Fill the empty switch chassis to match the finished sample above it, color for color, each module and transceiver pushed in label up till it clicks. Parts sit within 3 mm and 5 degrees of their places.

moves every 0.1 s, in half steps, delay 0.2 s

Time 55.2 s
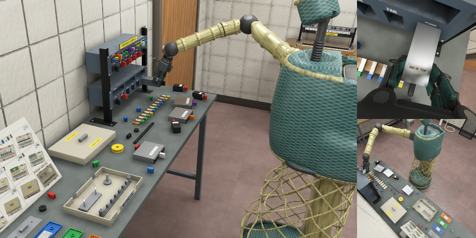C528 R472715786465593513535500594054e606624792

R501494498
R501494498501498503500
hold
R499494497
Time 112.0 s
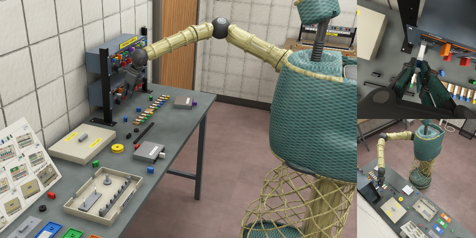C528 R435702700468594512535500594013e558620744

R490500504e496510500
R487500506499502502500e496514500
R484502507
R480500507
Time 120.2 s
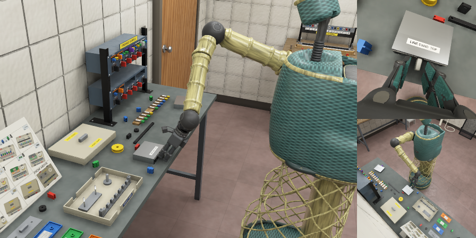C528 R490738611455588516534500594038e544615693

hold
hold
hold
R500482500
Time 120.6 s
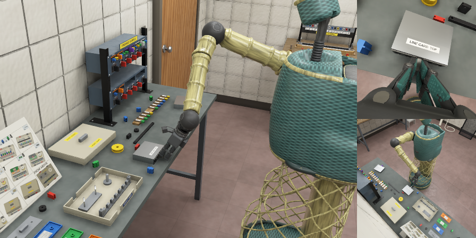C528 R490738611455588516534500594012e544615693

R497452501e511476515
R487424506e518462525
R472410510e522456526
R459408520e524458531
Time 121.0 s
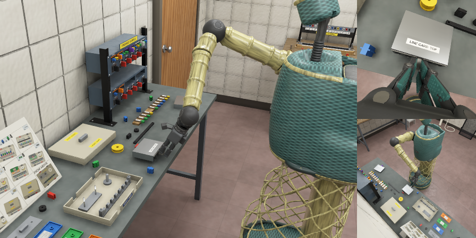C528 R489732611456588516534501594011e545613695

R457412532e524462536
R464426552
R477446577
R492468594e531478577
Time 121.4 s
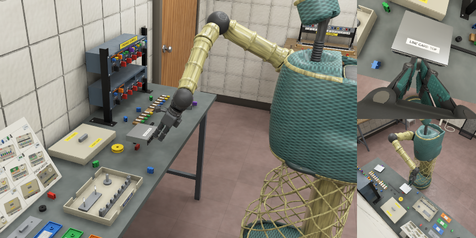C528 R481713617456589515534501594011e550605702

R500484601e531488584
R504492603e533490583
R504494601e537490580
R506494602e538492576
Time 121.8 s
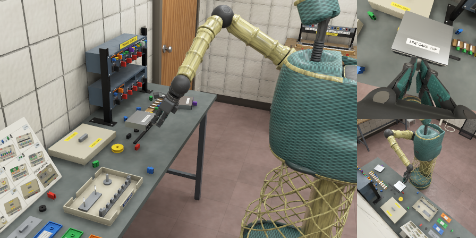C528 R479707637456588515534501594011e557600718

R506494602e543492576
R506494604e545494576
R506494604e545498574
R506492602e549498572
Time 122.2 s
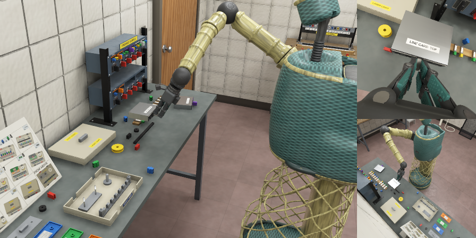C528 R480706660456588515534501594011e565598736

R506494602e549500570
R506492604e552502569
R507494606e555504567
R507494606e555508566
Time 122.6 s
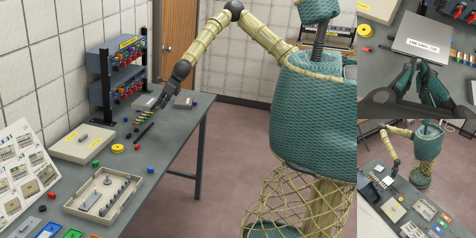C528 R481705682456588515534501594011e576599752

R506492608e557508562
R506492608e560510561
R505492610e559512556
R505492610e558514554
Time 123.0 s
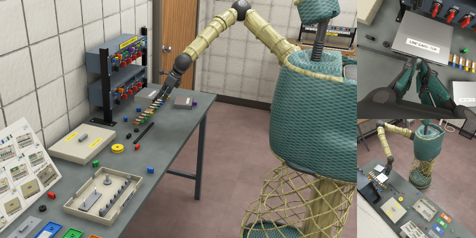C528 R483704706456588515534501594011e588600767

R506492608502502501500e557516551
R506494608e557518547
R506494608e556518544
R506492608e554518541
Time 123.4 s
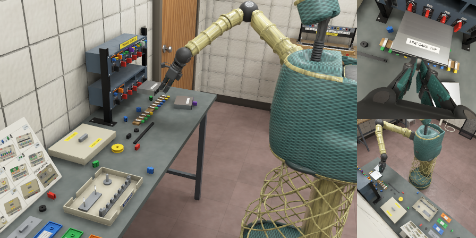C528 R484702730456588516535500594011e601604779

R505492610e553520539
R503494605e545522533
R495494597e535520525
R491494581e521516517
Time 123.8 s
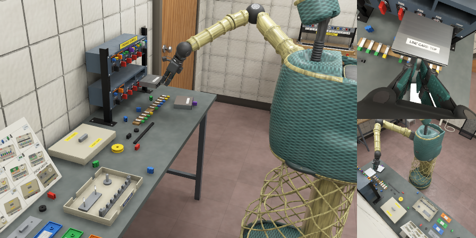C528 R485702755456589516535500594011e613608789

R489496558
R489494537
R489496517
R491496505
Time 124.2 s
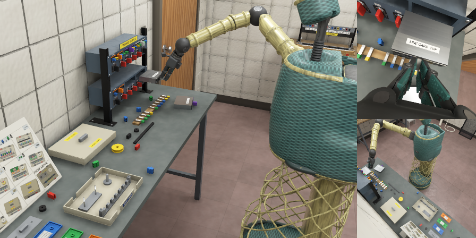C528 R483701771456589516535500594011e618612793

hold
hold
R501496498501500503500
hold
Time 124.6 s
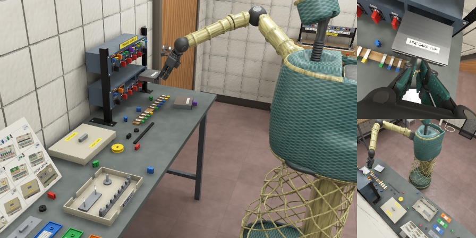C528 R482701773456588516535500594011e617613793

hold
hold
R490498503
R480500507501500503500
R478500506
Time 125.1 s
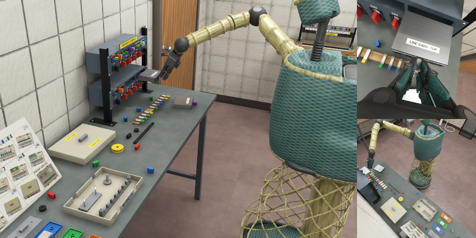C528 R482701772456588517535500594011e617612793

R483498504
R486496503
R486498503
R488498502e495512502
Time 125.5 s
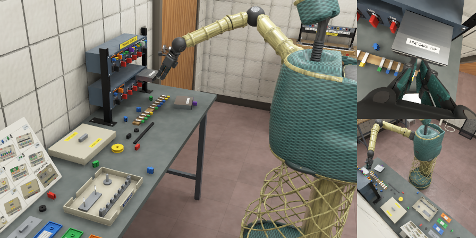C528 R477701774456588517535500594011e614613792

R496498500e501508503
hold
hold
hold
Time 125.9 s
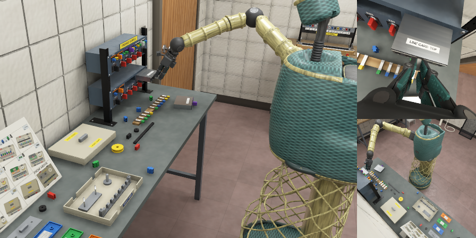C528 R475701775455588517535500594011e613614791

hold
hold
hold
R499496497
hold
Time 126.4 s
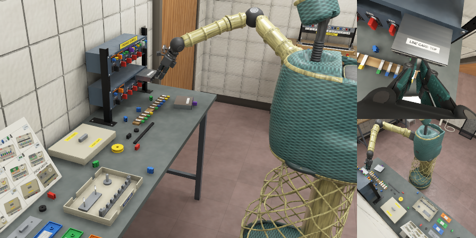C528 R475701775455588517535500594011e613614791

hold
hold
R478498506
R455498514
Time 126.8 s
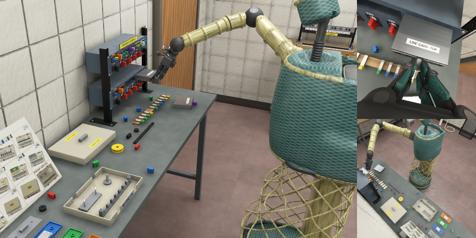C528 R475701775456588517535500594011e613614791

R440498521
R437498522e453520483
R437496522e452528485
R437498522e452524480
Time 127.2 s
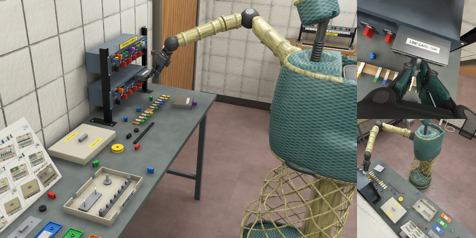C528 R467701778456588517535500594012e606615788

R445498519
R453496515
R461496512
R463496511
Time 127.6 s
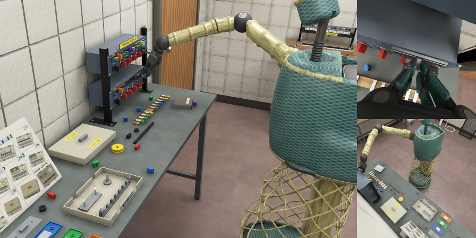C528 R453701783456588516535500594012e596621784

R464496514
R465498512
R465498512
hold
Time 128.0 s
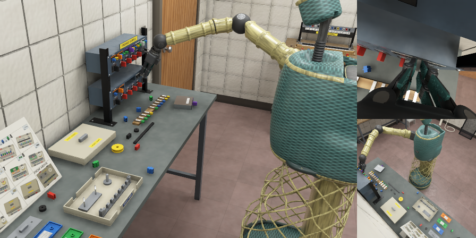C528 R452701784458589516535500594012e592622782

R466498510503498510500
R476498505
R487498501
R496498500
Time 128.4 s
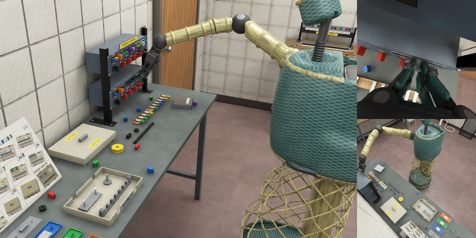C528 R452701784458590516535500594012e591622782

R502498496e513500512
R502498494
hold
R502498494501500503500
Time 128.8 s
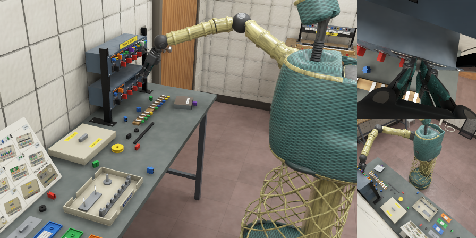C528 R452701784456588516535500594012e594621783

hold
hold
R502498494500500500515
hold
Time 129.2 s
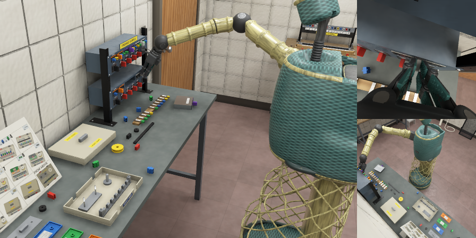C528 R452701784455588517535500594012e594621783

hold
hold
R505500498
R530494490
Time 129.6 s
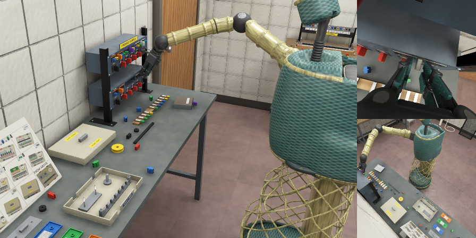C528 R452701783455588517535500594027e594621783

R558486480500498500511e549480524
R578490471e565478531
R587502471500496500500e571480533
R589518473499494497500e571488533
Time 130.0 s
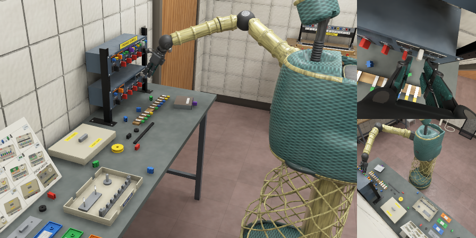C528 R461699780455588516534500594038e600618786

R590528476499492497500e569498532
R589532478498492499500e569506532
R588532475498492499500e569508532
R590532476499492497500e568510530
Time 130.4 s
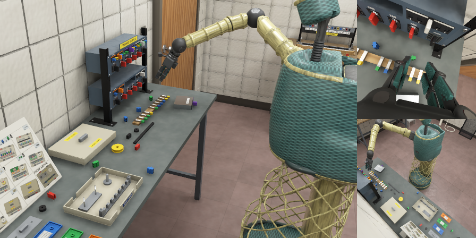C528 R480704775454588514530500595038e615615793

R588532475501490498500e569514528
R590532476501490498500e571516527
R594534476499492497500e573522527
R597534474498492499500e578528527
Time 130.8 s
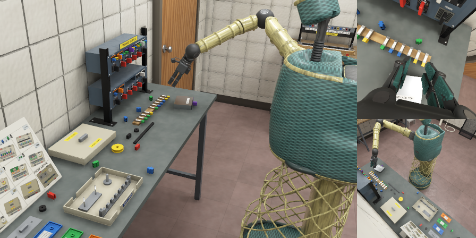C528 R499711770453588512524500597038e630618800

R599536473498490499500e581532524
R595532474499490497500e578534521
R584530478501492498500
R566524481501494498500
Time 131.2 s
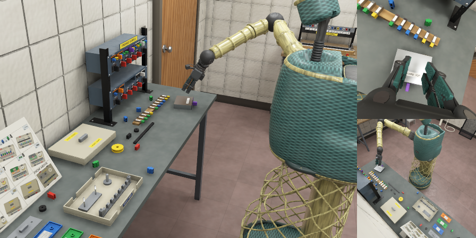C528 R518717765453588508518500598038e648623805

R549518485499496497500
R530510490
R517506494500498500500
hold
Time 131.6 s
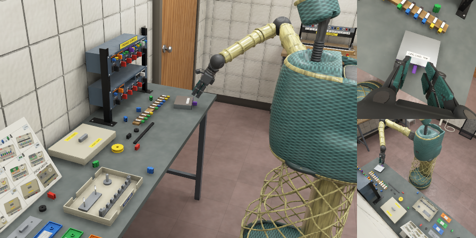C528 R534723761453588506513500599038e660629808

hold
hold
hold
R500522500
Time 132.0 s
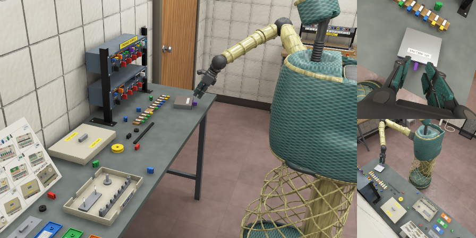C528 R535723761453588506513500599038e663631809

R501542503
R501550503
R501544503
R503534499e492516503
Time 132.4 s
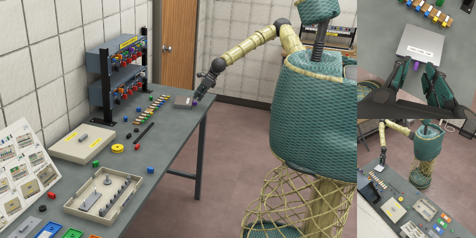C528 R535729761453588506513500599038e661632809

R501524498e494514504
R501518498
R498512499
R501508498
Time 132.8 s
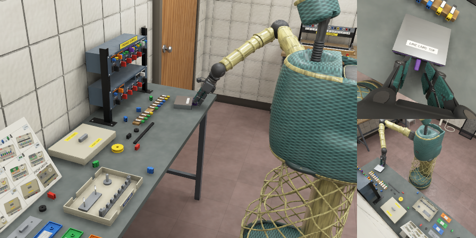C528 R535736762453588506513500599038e658635809

R501504498
hold
hold
hold
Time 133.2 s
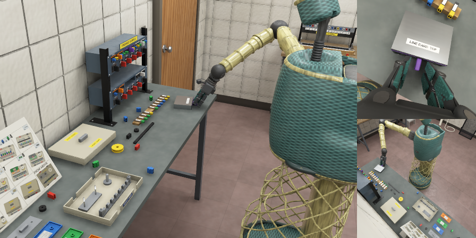C528 R535738761453588506513500599038e658635810

R500500500500500500462
hold
hold
R499498497
hold
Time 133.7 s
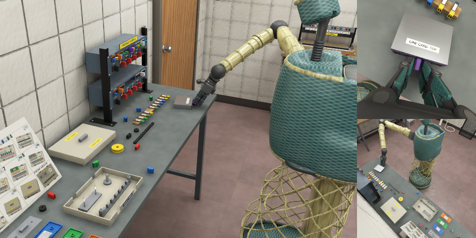C528 R535738762453588506513500599013e658635810

hold
R498482499
R497450501
R488424504
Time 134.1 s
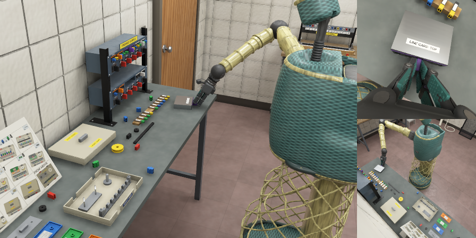C528 R535738762453588506513500599012e657635809

R473412508
R455412510e491464490
R445416508e477464488
R439428497502504501500e455458484
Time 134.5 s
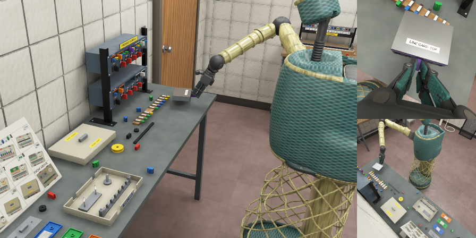C528 R531722763454588505513500599012e659629808

R427442483501508503500
R420460470501508503500
R415472459501510503500
R413478454501510503500
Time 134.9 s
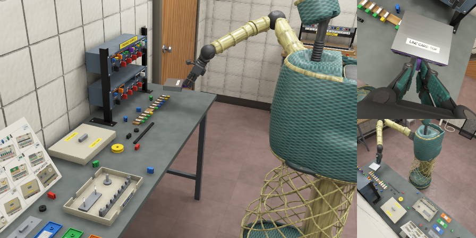C528 R517708761454589507516500599012e649620804

R412484451499512502500e396472458
R409484448499512502500e396478454
R406484445501512503500e396480447
R404484448501512503500e401484445
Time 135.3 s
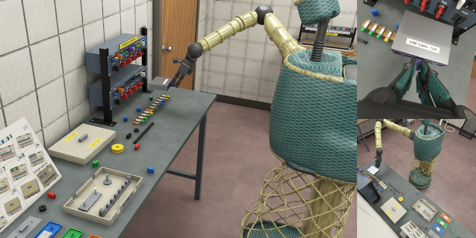C528 R497704751456589511525500597012e627611796

R410486457501510503500e410490446
R422488468501508503500e427496455
R442492479501506503500
R459492490
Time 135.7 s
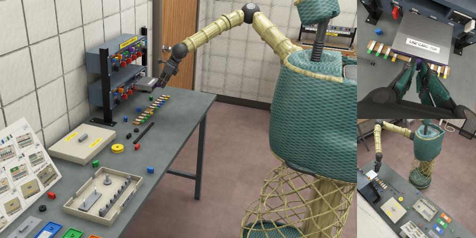C528 R477701741457589515533500595012e605607784

R477496497
R488496502
hold
R500498500501502503500
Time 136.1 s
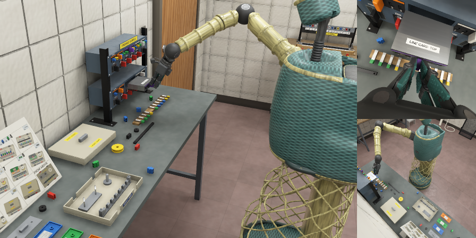C528 R469701739457589516534500594012e596607778

hold
hold
hold
hold
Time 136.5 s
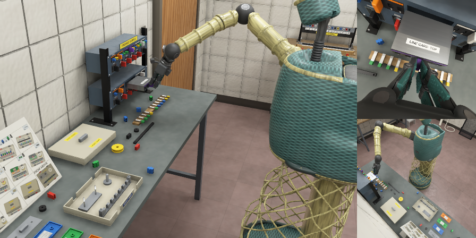C528 R469701739457589516535500594012e596607778

hold
R502498501
hold
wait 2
R490498503500500504500
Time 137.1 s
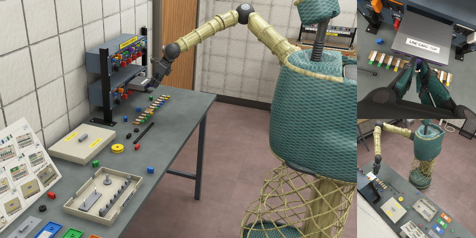C528 R469701740457589516535500594012e596607778

R483500506
R483502506
R485500505
R485498505
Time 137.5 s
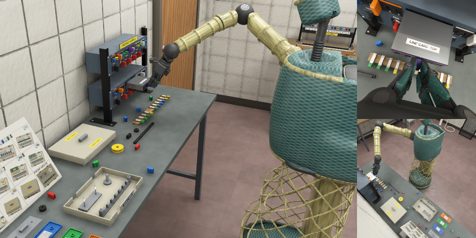C528 R467701741455588516535501594012e595608778

R485496505501500503500e493512501
R490498504e495510502
Re500502500
R500496500
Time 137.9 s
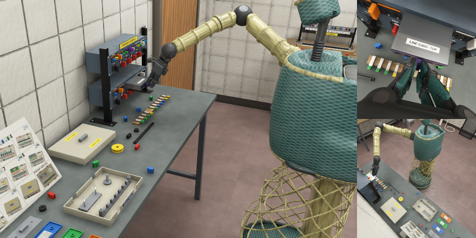C528 R463701741456588516535501594012e593609777

hold
hold
hold
R480498507
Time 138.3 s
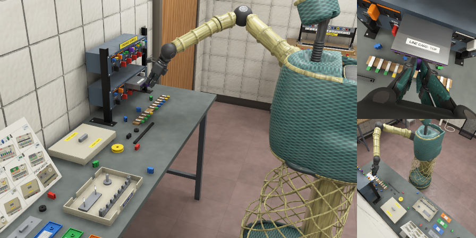C528 R463701742455588516535501594012e593610777

R456498517
R440498521
R435500521e462526482
R436498524
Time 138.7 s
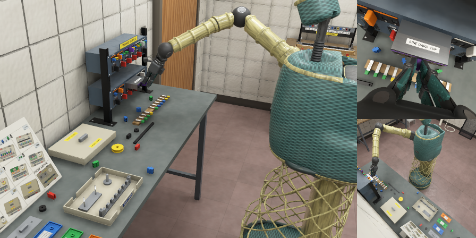C528 R457701744455588516534501594012e590611775

R438498525
R444496521
R454498518
R462496515e475522488
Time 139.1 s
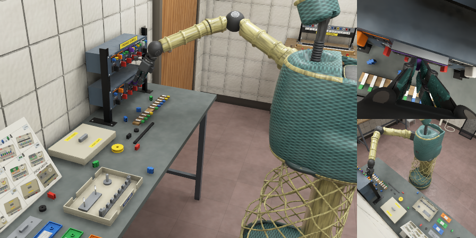C528 R443701749456588515535501594012e582617771

R466496514
R465498516
hold
hold
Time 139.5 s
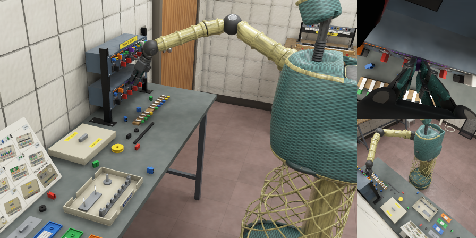C528 R440701750457589515535501594012e577621768

R478498511
R491498507
R498498504
R504498500
